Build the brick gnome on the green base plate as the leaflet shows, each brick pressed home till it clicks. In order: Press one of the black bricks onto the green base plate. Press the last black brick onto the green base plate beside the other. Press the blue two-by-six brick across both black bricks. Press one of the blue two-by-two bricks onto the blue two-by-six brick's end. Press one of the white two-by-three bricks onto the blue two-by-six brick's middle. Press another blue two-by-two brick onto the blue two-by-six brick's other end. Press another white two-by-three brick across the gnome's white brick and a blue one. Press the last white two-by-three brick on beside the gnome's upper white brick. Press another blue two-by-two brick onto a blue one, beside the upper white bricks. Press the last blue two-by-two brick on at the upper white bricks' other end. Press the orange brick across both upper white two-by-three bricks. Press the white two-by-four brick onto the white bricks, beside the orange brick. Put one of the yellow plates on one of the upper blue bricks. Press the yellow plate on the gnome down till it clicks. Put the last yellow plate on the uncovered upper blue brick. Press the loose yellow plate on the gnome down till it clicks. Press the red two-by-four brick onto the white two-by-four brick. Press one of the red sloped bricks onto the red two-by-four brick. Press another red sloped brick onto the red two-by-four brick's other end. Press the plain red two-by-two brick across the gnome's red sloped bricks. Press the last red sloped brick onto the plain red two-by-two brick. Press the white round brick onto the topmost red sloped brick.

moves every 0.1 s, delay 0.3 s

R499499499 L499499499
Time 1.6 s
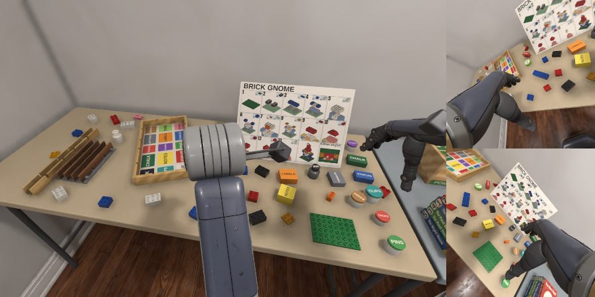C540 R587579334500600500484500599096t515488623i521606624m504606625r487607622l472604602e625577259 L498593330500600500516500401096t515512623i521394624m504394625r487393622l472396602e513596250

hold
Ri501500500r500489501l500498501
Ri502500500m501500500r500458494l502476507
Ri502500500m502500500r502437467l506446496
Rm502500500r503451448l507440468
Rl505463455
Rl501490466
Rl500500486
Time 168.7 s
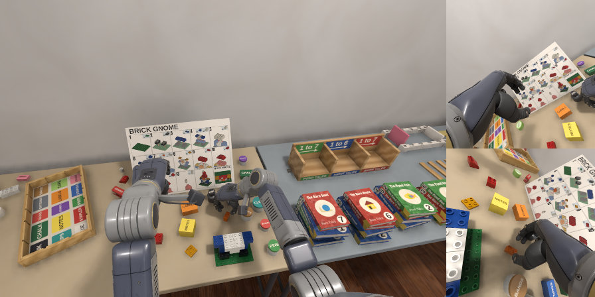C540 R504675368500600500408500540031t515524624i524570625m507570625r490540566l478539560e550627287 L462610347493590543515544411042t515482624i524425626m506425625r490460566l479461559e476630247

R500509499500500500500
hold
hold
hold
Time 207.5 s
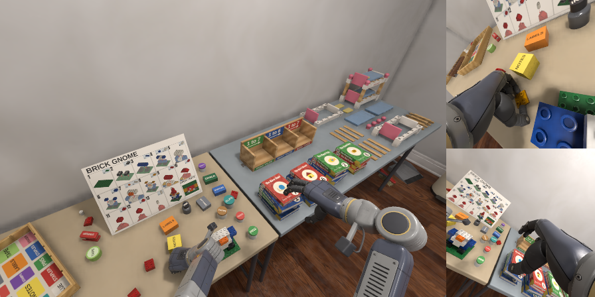C540 R555628342475590535448457573075t515502624i524591625m506592625r490540566l479539559e551636253 L466713335500600500596500472018t516479606i518436607m506456573r490460565l479461559e479625258

Lm500500497r500500497l500500498
hold
L498497498m500500497r500499497l500499498
L498487498500501500500
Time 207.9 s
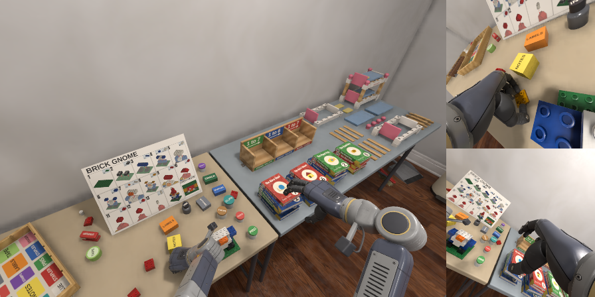C540 R555628342475590535448457573075t515502624i524591625m506592625r490540566l479539559e551636253 L466712335500600500596500471016t516477607i517435608m506456569r490460561l479461555e479625258

L500471499500504500500t500494496i502512495m500500497l500499498
L503458500500508500500m500499498r499499498
L506452501500512500500e504504478
L508452503500514500500e504502483
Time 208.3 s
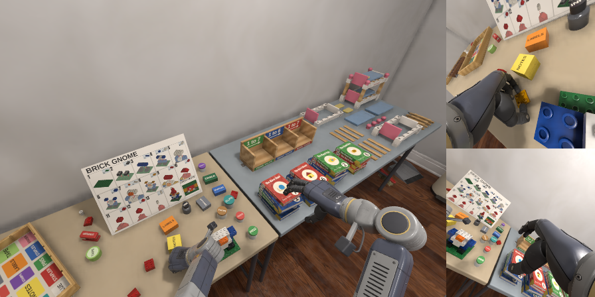C540 R555628342475590535448457573075t515502624i524591625m506592625r490540566l479539559e551636253 L466710334500600499596500471016t517477608i517435608m506456565r491459558l479460553e480626256

L512457506500514500500m500499499r500498499l500499499
L516464508500513500500
L521471511500513500500
L525478513500513500500
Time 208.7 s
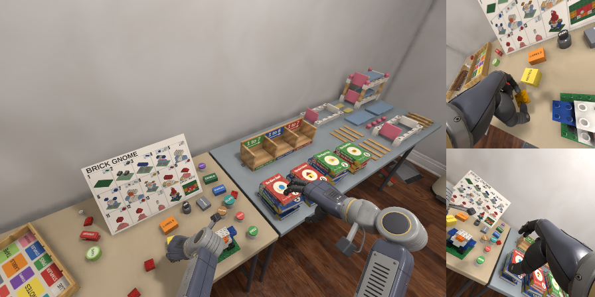C540 R555628342475590535448457573075t515502624i524591625m506592625r490540566l479539559e551636253 L468690336500600500590500456016t518476608i517435609m506455563r490458556l478459552e481628246

L530486514500513500500
L535493516500514500500
L539499519500515500500
L542504522501515500500e514486518
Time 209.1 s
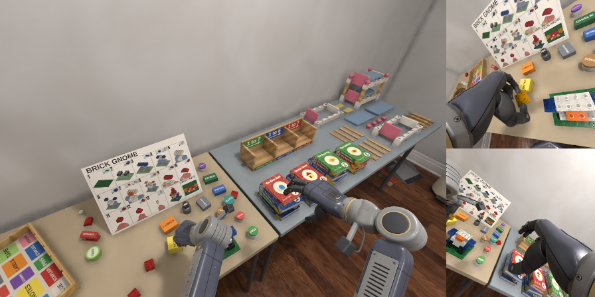C540 R555628342475590535448457573075t515502624i524591625m506592625r490540566l479539559e551636253 L477677341500600499579500439017t518476608i517435609m506455563r490457556l478458551e483626246

L540507521501514500500e513485520
L537508518500512499500
L528510513500508499500
L517511508501504499500t498494496
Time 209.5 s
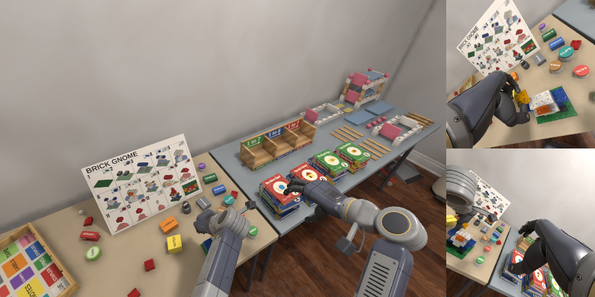C540 R555628342475590535448457573075t515502624i524591625m506592625r490540566l479539559e551636253 L494677349499600499564500423017t518476608i517435609m506455563r490457556l478458551e489621253

L508511504501502499500
L503508501
L500505499
hold
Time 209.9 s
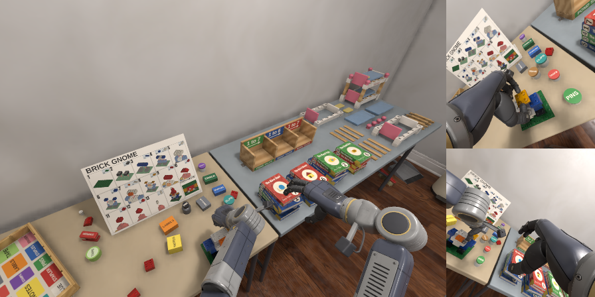C540 R555628342475590535448457573075t515502624i524591625m506592625r490540566l479539559e551636253 L507681356499600499553500415017t518476608i517435609m506455563r490457556l478458551e491616261

hold
hold
hold
hold
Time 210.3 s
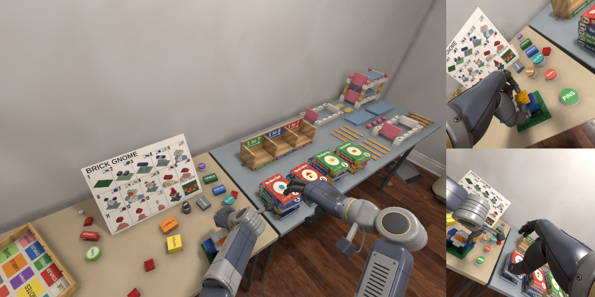C540 R555628342475590535448457573075t515502624i524591625m506592625r490540566l479539559e551636253 L508684356500600500553500415017t517476608i517435609m506455563r490457556l478458551e491616262

L500501500501501497500
L500502501502503494500
L500504501501503494500
L499507500501502496500
L498510499
L497511497500500499500
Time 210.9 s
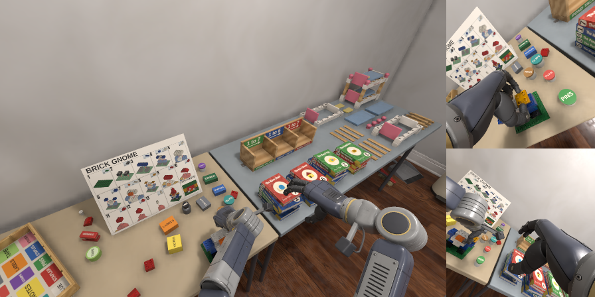C540 R555628342475590535448457573075t515502624i524591625m506592625r490540566l479539559e551636253 L508685357504600501551499414017t517476608i517435609m506455563r490457556l478458551e490617261

L498508498
L499504498
L499502499
L499503498
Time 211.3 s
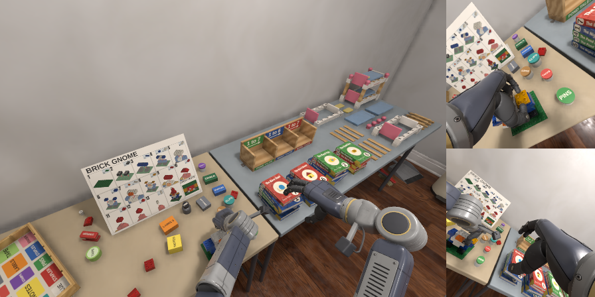C540 R555628342475590535448457573075t515502624i524591625m506592625r490540566l479539559e551636253 L508689357508600501549497413017t517476608i517435609m506455563r490457556l478458551e489618261

L499503498
hold
Lt498495497
hold
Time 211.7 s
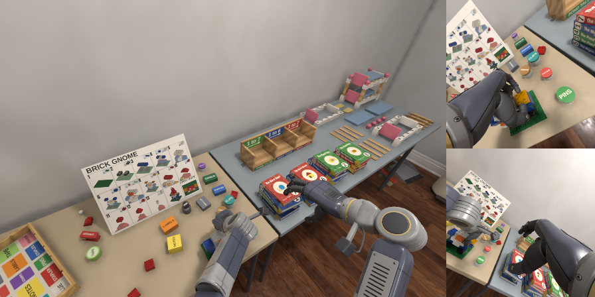C540 R555628342475590535448457573075t515502624i524591625m506592625r490540566l479539559e551636253 L508690357508600502549497413017t517476607i517434609m506455563r490457556l478458551e488618262

hold
L499500498
L499498498
L499497498500499500500
hold
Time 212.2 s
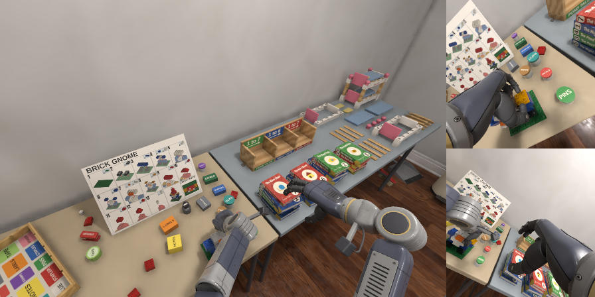C540 R555628342475590535448457573075t515502624i524591625m506592625r490540566l479539559e551636253 L508690357508600502549497413017t516476607i517434609m506455563r490457556l478458551e488618262

L499499498
L499501498
L499502498
L498502499
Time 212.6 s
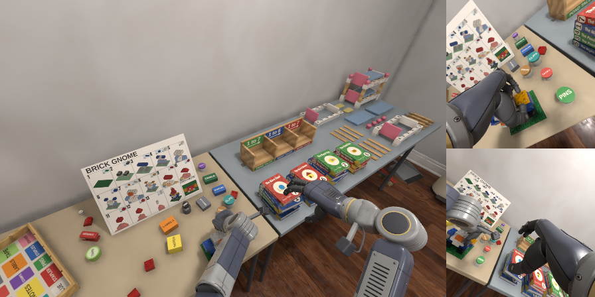C540 R555628342475590535448457573075t515502624i524591625m506592625r490540566l479539559e551636253 L508689357508600501550497414017t516476608i517435609m506455563r490457556l478458551e488618261

L498502499
hold
hold
L499500499
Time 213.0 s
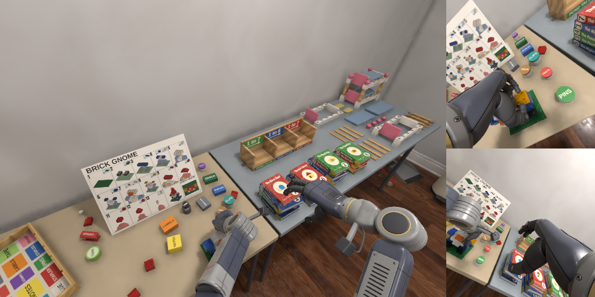C540 R555628342475590535448457573075t515502624i524591625m506592625r490540566l479539559e551636253 L508690357508600502550497413017t516476607i517434609m506455563r490457556l478458551e488618261

L499498499
L498497499501499500500
hold
L499499498500499500500
L499500499
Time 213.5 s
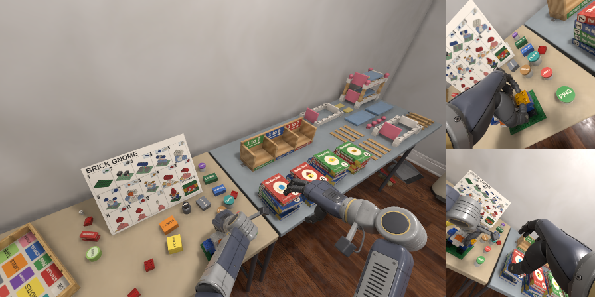C540 R555628342475590535448457573075t515502624i524591625m506592625r490540566l479539559e551636253 L508689357508600501550497414017t516476608i517435609m506455563r490457556l478458551e488618261

L499502499
L499503498
L499502498
hold
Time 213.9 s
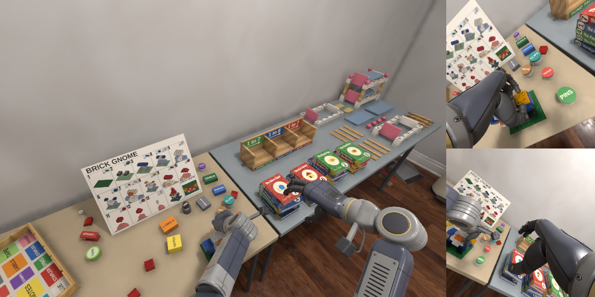C540 R555628342475590535448457573075t515502624i524591625m506592625r490540566l479539559e551636253 L507690357508600502551497414017t516476608i517434609m506455563r490457556l478458551e488618261

hold
L499500498
L499498499
L499497499
L499498498500499500500
hold
L500500499
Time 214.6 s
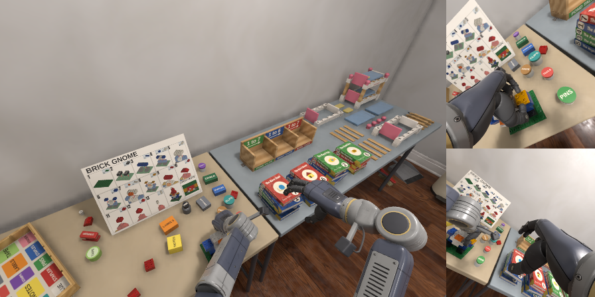C540 R555628342475590535448457573075t515502624i524591625m506592625r490540566l479539559e551636253 L508690356508600502551497414017t516476608i517434609m506455563r490457556l478458551e488618261

L500502499
L499502498
L498502498
hold
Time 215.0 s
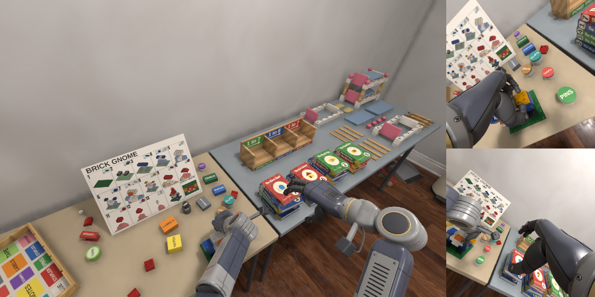C540 R555628342475590535448457573075t515502624i524591625m506592625r490540566l479539559e551636253 L508689356508600501552497415017t515476608i517434609m506455563r490457556l478458551e488618261

hold
L499501499t499497499i501507497
L499500499t500501500i500501500
L499499499t500502500i500499500
Lt500503500i500497500
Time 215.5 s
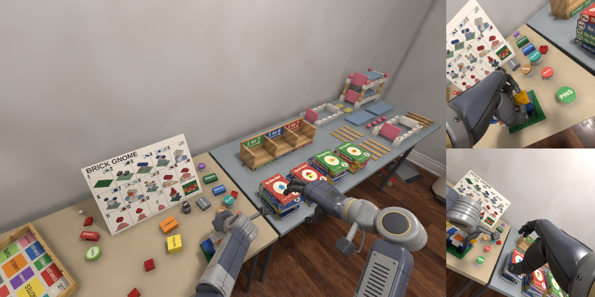C540 R555628342475590535448457573075t515502624i524591625m506592625r490540566l479539559e551636253 L508690356508600502552497415017t515476607i517434609m506455563r490457556l478458551e488618261

Lt499504500i499495500
L499498499t500506500i499490499m500501503r500501502l500501501
L499490499t500505500i499490499m500501506r500504504l501503503
L499482498501500500500i499494499r500501505l501502505e506499493
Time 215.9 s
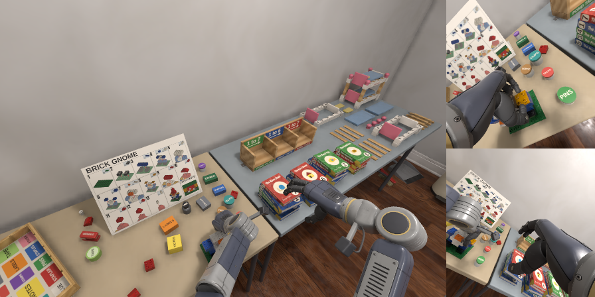C540 R555628342475590535448457573075t515502624i524591625m506592625r490540566l479539559e551636253 L508690356508600501552497415019t515478608i517433609m506455563r490457556l478458551e488618261

L500480498504500503500t501500499i500498499m500500506r500501503
L500482498507499507500m500500505r500499504l500500502
L500487497509499509500m500501505r500500503l500500502
L501492496510500510500r500499503
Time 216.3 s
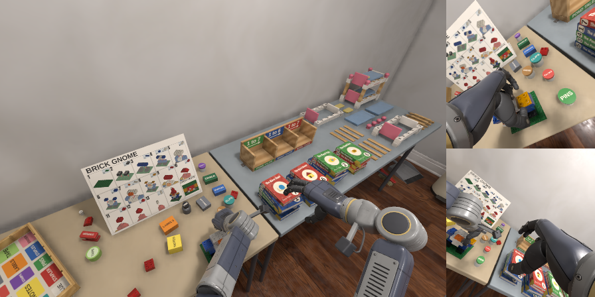C540 R555628342475590535448457573075t515502624i524591625m506592625r490540566l479539559e551636253 L508686356508600502552498415030t515484608i516423608m506456568r490459559l479461554e489618259

L501495496510500510500r500500502l500500502
L501495496509499509500
L501496496507499507500r500501501l501500502
L500498496505500505500r500501501
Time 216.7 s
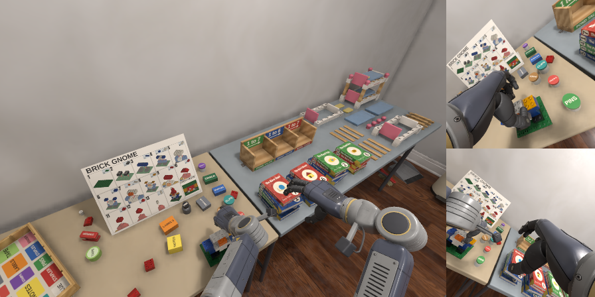C540 R555628342475590535448457573075t515502624i524591625m506592625r490540566l479539559e551636253 L508680356496599514552515416029t516483607i516423608m506457574r490459563l478461557e489620255

Lr500501501
hold
hold
L500499499t504498501i500497502m500500501
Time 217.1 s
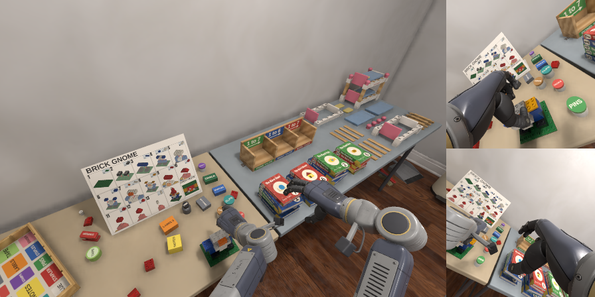C540 R555628342475590535448457573075t515502624i524591625m506592625r490540566l479539559e551636253 L508679355485596525550529419029t516483607i516423608m506457574r490459565l479461559e488621254

Lt527485504i500481507m499501515r500501505l500500501
Lt546465497i502460505m498472545r498491535l500501513
L499499499t547446483i506450494m498419544r493449554l492480540
Lt524438469i508461487m499399513r493405530l483437537
Lt495446469i508478487m500425485r495412499l478422512
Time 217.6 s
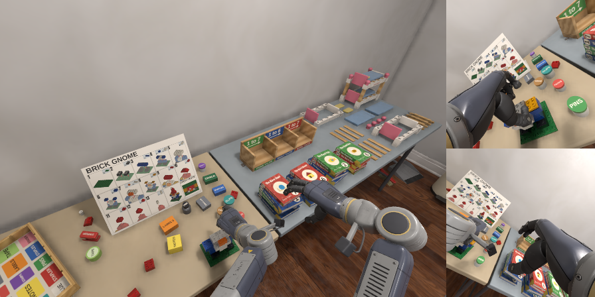C540 R555628342475590535448457573075t515502624i524591625m506592625r490540566l479539559e551636253 L508679355484595525550530419028t525480609i516416611m506458578r490460567l479461560e488621254

Lt486467478i505489490l488444489
Lt491488492i502498499m500494495l498484491
Lt496505505i494521517m500520512r500507504l500497497
Lt493521514i491555529m500568515r502549516l503519510
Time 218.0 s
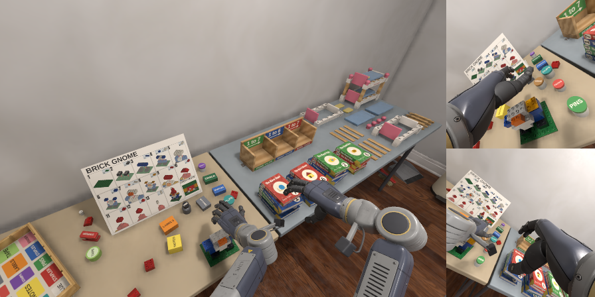C540 R555628342475590535448457573075t515502624i524591625m506592625r490540566l479539559e551636253 L508679355484595525550530419035t571411582i524363603m504359614r483375613l462404603e488621254

Lt482534514i492580522m501595482r506588493l510554506
Lt470543503i497565507m502575456r506580460l517572478
Lt471537496i501540497m502533458r503543448l513551461
Lt481522494i501515497l509519467
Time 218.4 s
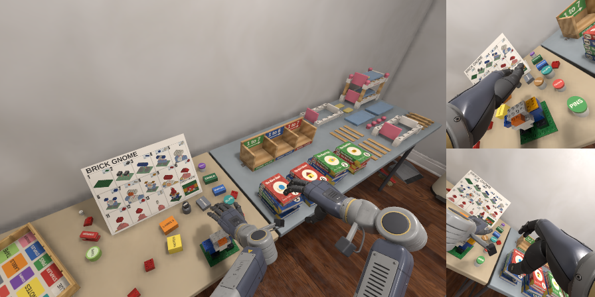C540 R555628342475590535448457573075t515502624i524591625m506592625r490540566l479539559e551636253 L508679355484595525550530419009t558406582i520383618m504382623r483379615l460390596e488621254

Lt490511495m500502493l503502486
Lt496502496i500502499m500500495r500501497l501500494
L499502499t498501499i500503499l500500496
L499506499t499501499l500500497
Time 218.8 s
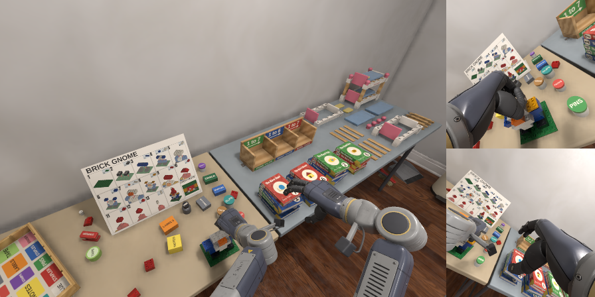C540 R555628342475590535448457573075t515502624i524591625m506592625r490540566l479539559e551636253 L508679355484595525550530419000t526452585i517448626m506456579r490459569l477461567e488621254

L499508499
L499509499
L499508499
L499507499i500499500
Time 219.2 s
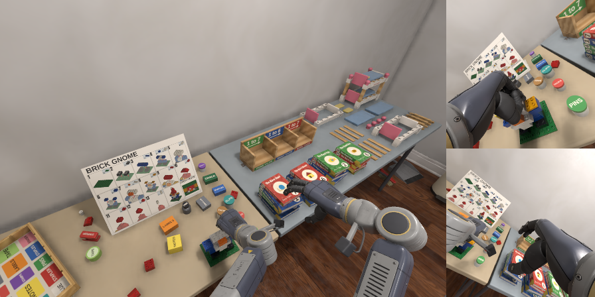C540 R555628342475590535448457573075t515502624i524591625m506592625r490540566l479539559e551636253 L508680355484595525550530419000t522455581i517452624m506456575r490460566l477462560e488621255

L499509498
L497512497499499500500
L496514496498499500500
L494519493497499500500
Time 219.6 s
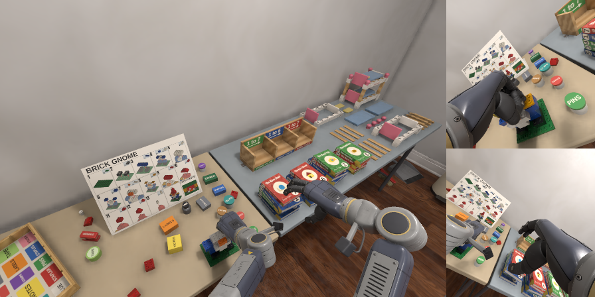C540 R555628342475590535448457573075t515502624i524591625m506592625r490540566l479539559e551636253 L508684355484595525550530419000t521456581i517453624m506456575r490460566l477462560e488621256

L493519492
hold
L493519493496500501500i499497501
hold
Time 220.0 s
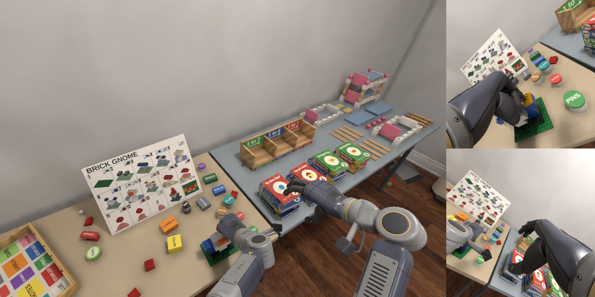C540 R555628342475590536448456573075t515502624i524591625m506592625r490540566l479539559e551636254 L508686356484595525551530419000t521456581i518454624m506456575r490460566l477462560e487620259

hold
Li499497501
hold
Ri499501500m500499500
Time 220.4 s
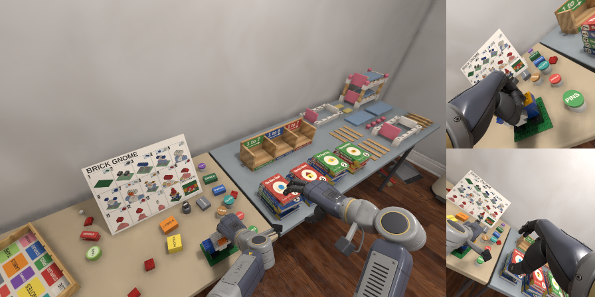C540 R554628343475590536448456573075t515502624i524591625m506592625r490540566l479539559e551636254 L508686356484595525550530419000t521456581i517452624m506456575r490460566l477462560e487620259

Rt500497501i497505501m499488498 Li500499500
Rt501492500i495509500m499468484 L491520495
Rt500488499i493511498m500457463 Li500500499
Rt500490499i494508498m501468458 Li499498501
Rt500494499m501486472 Li499495502
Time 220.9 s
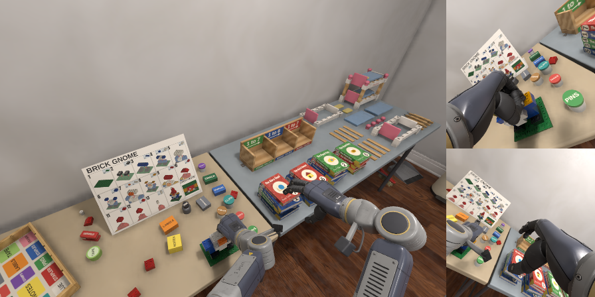C540 R554628343475590536448456573075t515500625i522596626m505583623r490540566l479539559e551636254 L508686356484595526550530419000t521456581i517451625m506456575r490460566l477462560e487620259

Li499495502
Rm500499494 Li500499500
Rm500500495 Li500501500
Rt500510501i500492501 L493514496497499500500
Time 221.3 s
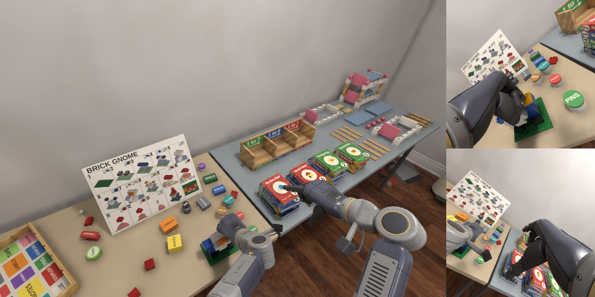C540 R554628343475590536448456573072t515488623i515606624m506544580r490540566l479539559e551636254 L508686356484595526550530419000t521456581i517451625m506456575r490460566l477462560e487620260

Rt500511501i500489501 L496504499498500500500i500502499
R499506501t500513501i500487501 L498493500499500500500
R499517500t500510496i500487491 L498482500500500500500i500501500e503501491
R499531498t500511490i500487486 L495471496e502504483
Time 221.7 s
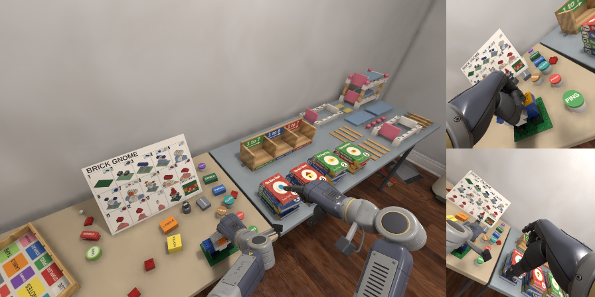C540 R554628343475590536448456573063t515494624i515600625m506544574r490540566l479539559e551636254 L508686356484595526551530419000t521456581i517452625m506456575r490460566l477462560e487620259

R499544496t501512483i501489484 L487465489501500501500i500499501
R499552497t501509486i500497492 L479462484502499501500
R499555499i501497496 L472461481502499501500
R499553500t499501500i500499500 L468461480503499502500
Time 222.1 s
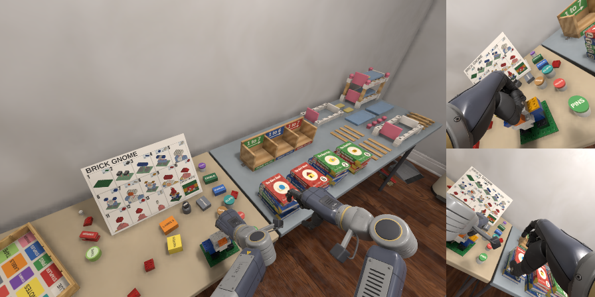C540 R555638342475590535448457573038t515510618i515581614m506544574r490540566l479539559e550636248 L506677354484595525550530419000t521456581i517453624m506456575r490460566l477462560e488622253

R499549499t500507499i501492497m500500497r500501498l500500498 L467461479503498502500
R499541499t500504499i500498499m501500500r500501500l500499500 L467462478503498502500
R500530499t501507497i501495498m500500498r500500498l500500499 L466462477503498502500
R500518498t500497500i499503501m500500502r500500501l500500501 L466462477503498503500e478507486
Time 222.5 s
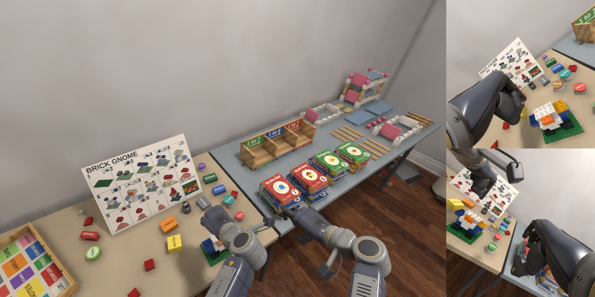C540 R555661342475590535448457573029t516516608i516577608m506544574r490540566l479539559e548635241 L494660346482594529550534421000t521456581i518453624m506456575r490460566l477462560e481628242

R499507498t500496500 L466462477503498503500
R499501499 L467463478503498502500
L469466480503498502500
L474472484
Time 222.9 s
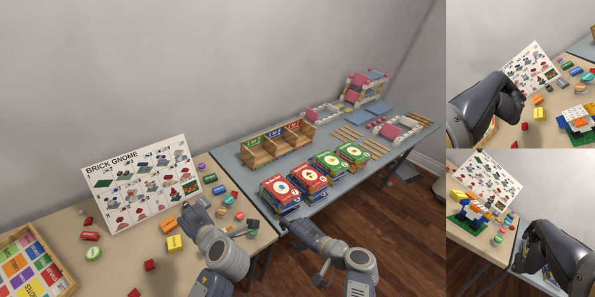C540 R555673342475590535448457573023t516520606i516574607m506544574r490540565l478539559e548635240 L480643337478592533551539424000t521456581i518453624m506456575r490460566l477462560e470633235

L481480488
L488487492
hold
L499499498
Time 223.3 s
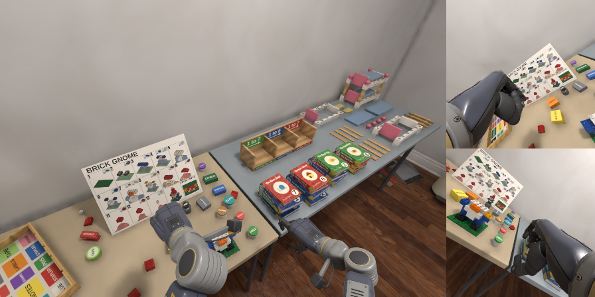C540 R555673342475590535448457573027t516518606i516576608m506544575r490541566l478539559e548635240 L468630329476590536552543426000t521456581i518453624m506456575r490460566l477462560e461635232

hold
L500500499501500500500
hold
hold
B500503502
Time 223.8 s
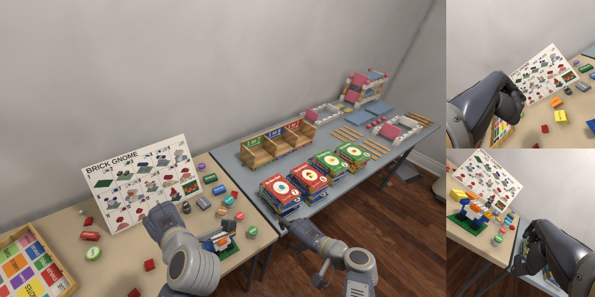C540 R555673342475590535448457573027t516518606i516576608m506544575r490541566l478539559e548635240 L466628328475590535552543426000t521456581i518453624m506456575r490460566l477462560e459635232

B498512508
B496526518
B495539527
B493550533
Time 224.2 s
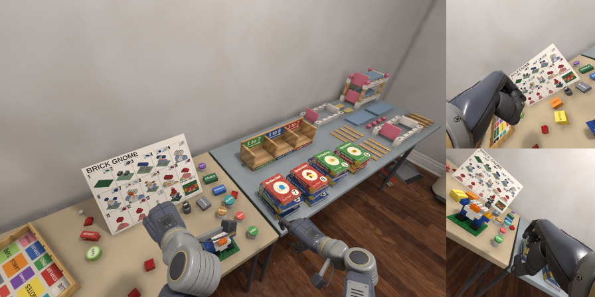C540 R555673342475590535448457573027t516518606i516576608m506544575r490541566l478539559e548635240 L466628328475590536552544426000t521456581i518453624m506456575r490460566l477462560e459635232

B492557538
L498499498500500500500 B491560541
B491559541
B491556538
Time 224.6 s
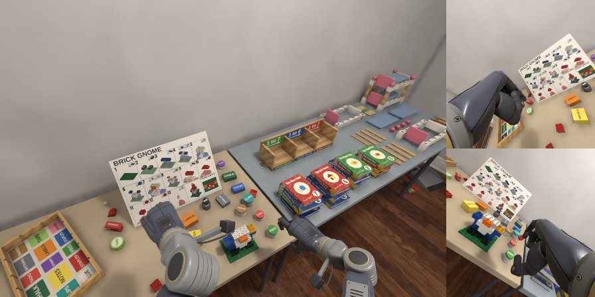C540 R553673342475590535448457573027t516518606i516576608m506544575r490541566l478539559e546635239 L465628328475590536552544426000t521456581i518453624m506456575r490460566l477462560e456635231

B492550534
B494540528
B496529520
B498515511
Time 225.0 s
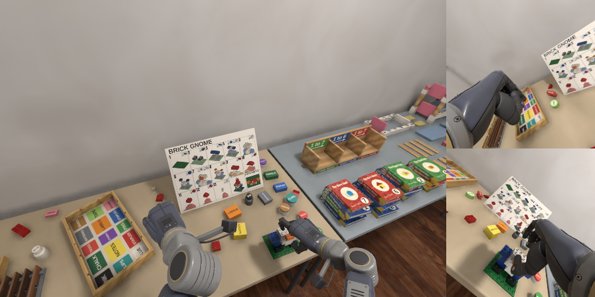C540 R555673342475590535448457573027t516518606i516576608m506544575r490541566l478539559e549635240 L466628328475590536552543426000t521456581i518453624m506456575r490460566l477462560e460635232

B500507505
R505501500 B502511508
B504525517
B505539526
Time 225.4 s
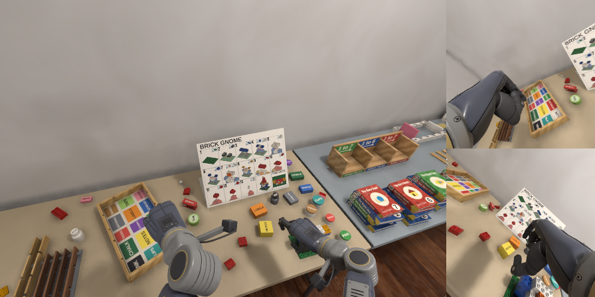C540 R556673343476590535448457573027t516518606i516576608m506544575r490541566l478539559e551635241 L467628328476590536552543426000t521456581i518453624m506456575r490460566l477462560e462635232

B506550533
B507558538
B508561540
B507561541
